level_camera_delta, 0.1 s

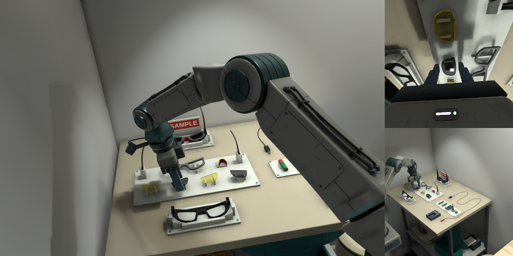R -104 587 800, 20 98 2, -12 0 99, 47. Camera 621, -5 46 88, 99 11 0

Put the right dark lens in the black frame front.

R500499500500500500486
